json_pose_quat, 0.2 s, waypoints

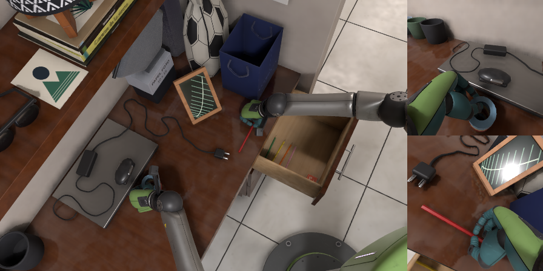R 638 -20 229, -12 -7 -99, 86 49 -14, 0, tips 18 36 106, 19 53 107, 6 44 67, -10 41 60, -22 40 55. L 620 428 286, 54 -20 -82, -26 -96 6, 0, tips 15 -35 125, 16 -58 126, 7 -44 68, -10 -41 61, -21 -40 55. Camera 189 307 1447, 38 -11 -92, -49 -87 -10
{"right": {"position": [0.638, -0.020, 0.229], "rotation": [0.036, -0.503, -0.862, 0.062], "gripper": 0.000, "thumb": [0.018, 0.036, 0.106], "index": [0.019, 0.053, 0.107], "middle": [0.006, 0.044, 0.067], "ring": [-0.010, 0.041, 0.060], "little": [-0.022, 0.040, 0.055]}, "left": {"position": [0.620, 0.428, 0.286], "rotation": [0.069, 0.947, -0.117, 0.292], "gripper": 0.000, "thumb": [0.015, -0.035, 0.125], "index": [0.016, -0.058, 0.126], "middle": [0.007, -0.044, 0.068], "ring": [-0.010, -0.041, 0.061], "little": [-0.021, -0.040, 0.055]}}

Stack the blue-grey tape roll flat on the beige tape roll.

{"right": {"rotation": [0.035, -0.503, -0.862, 0.062], "thumb": [0.018, 0.038, 0.105], "index": [0.020, 0.050, 0.106], "little": [-0.021, 0.040, 0.055]}, "left": {"position": [0.620, 0.429, 0.283], "thumb": [0.015, -0.042, 0.123], "index": [0.017, -0.052, 0.124], "middle": [0.007, -0.044, 0.069]}}
